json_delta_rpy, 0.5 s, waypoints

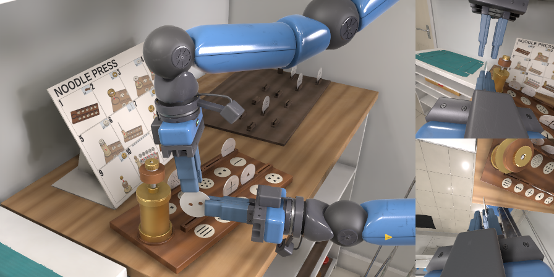R 521 219 219, -14 0 -99, 1 -100 0, 18. L 485 218 169, 100 0 0, 0 -100 -1, 1. Base. Camera 384 842 670, 15 -85 -50, -98 -18 1

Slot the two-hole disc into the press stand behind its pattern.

{"right": {"position": {"x": -3.9, "y": -0.5, "z": -23.5}, "grip": 0.00}, "left": {"position": {"x": 0.0, "y": 0.2, "z": -0.3}, "rotation": {"roll": -0.2, "pitch": 0.0, "yaw": 0.0}, "grip": 0.00}, "base": {"forward": -0.1, "left": 0.0, "turn_left": 0.0}}
